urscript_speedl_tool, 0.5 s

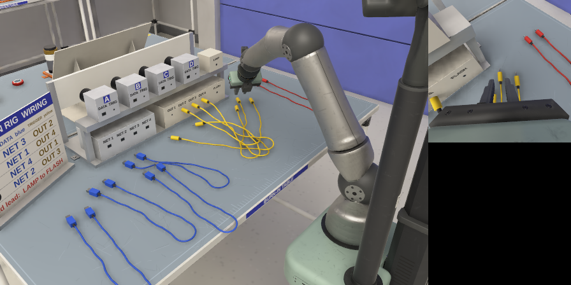R 83 688 1417, -13 79 60, 98 0 21, 23. Base. Camera 752, -1 54 84, 100 2 0

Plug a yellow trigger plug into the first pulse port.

speedl(in_tool([-0.015, 0.002, 0.098, 0.00, 0.00, 0.00]), a=5)
rq_move(203)
set_base([0.000, 0.000, 0.000])
